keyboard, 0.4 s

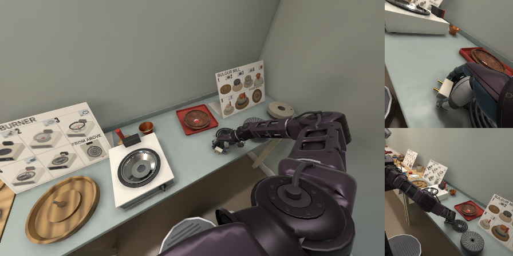R 147 618 380, -18 95 -27, -83 0 56, 47, tips 13 9 105, 17 69 106, 3 68 105, -10 68 102, -23 70 92. Base. Head -29 49. Camera 635, 0 75 66, 100 0 0

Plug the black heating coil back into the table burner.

> x13 thumb 0 4 0 index 0 -6 0 middle 0 -4 0 ring 0 -6 0 little 0 -6 0
